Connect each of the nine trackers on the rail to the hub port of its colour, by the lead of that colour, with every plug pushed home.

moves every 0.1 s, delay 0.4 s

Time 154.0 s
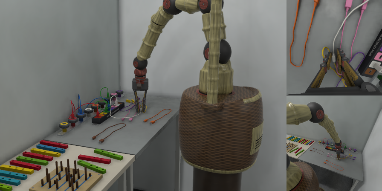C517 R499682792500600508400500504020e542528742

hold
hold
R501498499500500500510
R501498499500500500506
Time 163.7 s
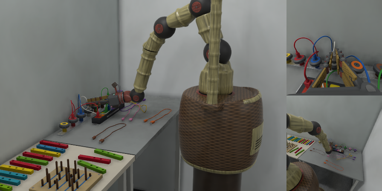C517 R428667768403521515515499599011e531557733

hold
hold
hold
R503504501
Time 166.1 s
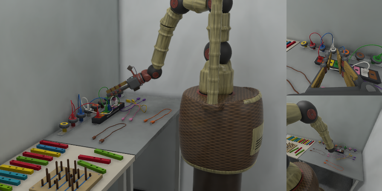C517 R457653769411546503502499600020e550527734

R516495523504480488500
R516495525505478487500
R516496527507477486500
R517496529509475486500
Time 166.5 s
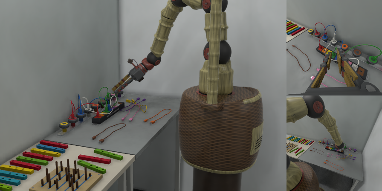C517 R466651779426564480473499596020e552519744

R517497531511473486500
R517497534514471486500
R516498535516470486500
R516500535518469488500
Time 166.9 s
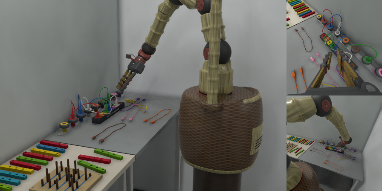C517 R473649789448578466444499583020e550517753

R515502536519468489500
R514503537520468492500
R513506538521467494500
R511509537522467497500
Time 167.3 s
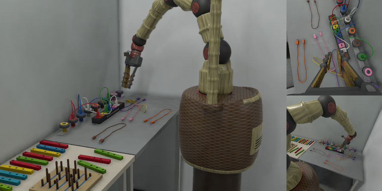C517 R479649802475590465418499557020e544520759

R509513537522467499500
R507520538521468502500
R505528538518471503500
R503536534514478503500
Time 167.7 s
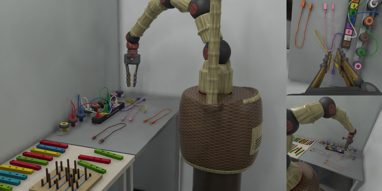C517 R485652819498599489400499508020e540522759

R500540526509486502500
R499534515505493502500
R499523506
R500510501
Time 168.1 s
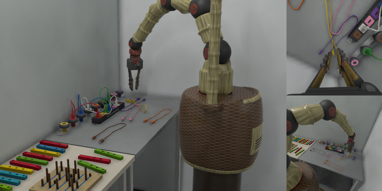C517 R488662835495599514406499466020e541525760

hold
R500499499
R500499499
hold
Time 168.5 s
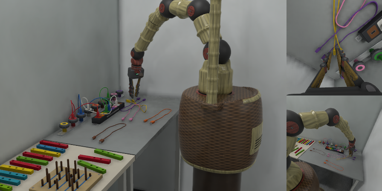C517 R487675841491598518409500458020e539534765

hold
hold
hold
R500498497
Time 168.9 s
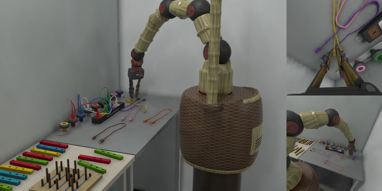C517 R488675841491598519409500458020e539535765

hold
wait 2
R498498502
R495498507500500499500
R492499512499500499500
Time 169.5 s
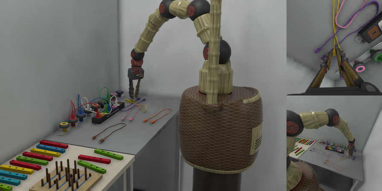C517 R487676841491598519409500458020e539535765

R490500515
R489500516499501500500
R489501515
R491503513500501500500
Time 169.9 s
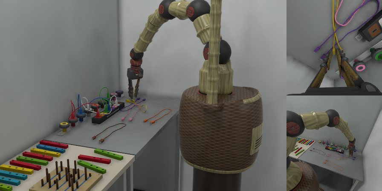C517 R486676843492598518409500458020e538536766

R494507509
R497508504500500500500
R499508501
R500505499
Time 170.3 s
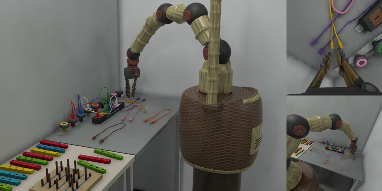C517 R481677850492598517409500458020e536542770

R501503499
R502500499
R504499500
R505498500
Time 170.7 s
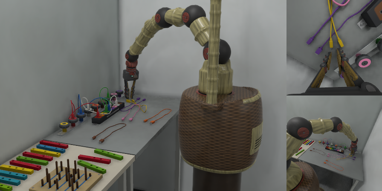C517 R480681852493598516409500459020e534548773

R505498499
R505498495
R505498490
R506498487
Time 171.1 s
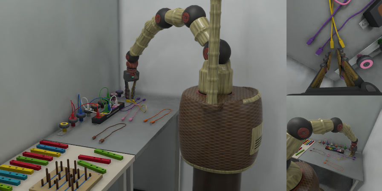C517 R481682852493598517409500459020e534548773

R506498486
R506498486
R505498487
R506499486
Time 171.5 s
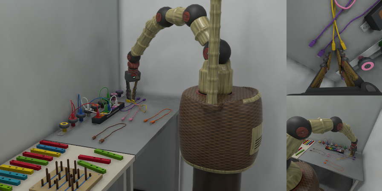C517 R483682850492598517409500459020e535547772

R506498487
R505498487
R505498488
R504498492
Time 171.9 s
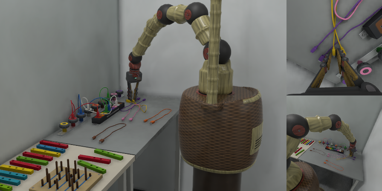C517 R485682845492598517409500459020e536543770

R502498496
hold
hold
hold
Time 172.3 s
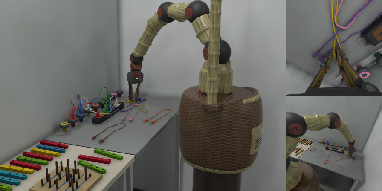C517 R487682840492598517409500459020e537540768

hold
R501499497500502500500
R502501495500503500480
R502500495500503500500
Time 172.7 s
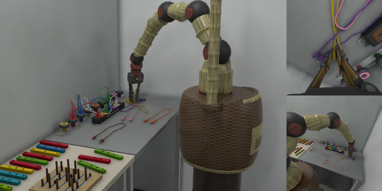C517 R487682840492598517409500459020e537540767

hold
hold
hold
R501500499
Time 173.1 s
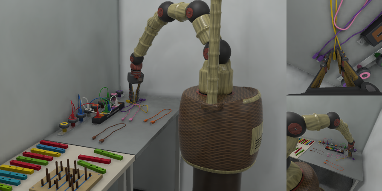C517 R488682840493598517408500461020e537540767

hold
hold
hold
hold
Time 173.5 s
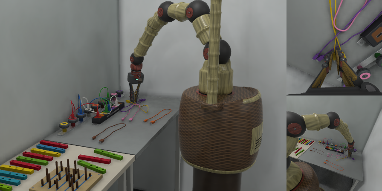C517 R488683839493598517407500462011e537540767

R501486499
R500471500
R498456503
R499451503
R497447507
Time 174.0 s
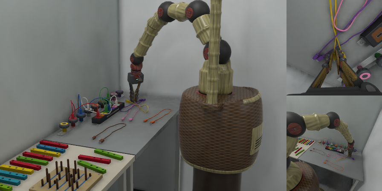C517 R488683839493598517408500462011e537540767

R496444510
R494443513
R493442516
R492443518
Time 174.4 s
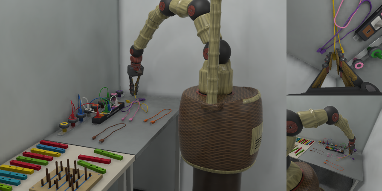C517 R487668840493598517408500462011e540530764

R492445519
R492445519
R492443517
R493441512
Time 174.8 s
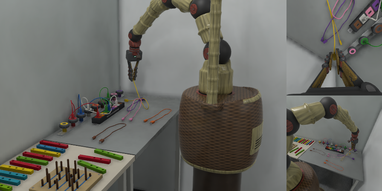C517 R485648845493598517408500462011e542521761

R496442507
R498443501
R500443496
R500441492
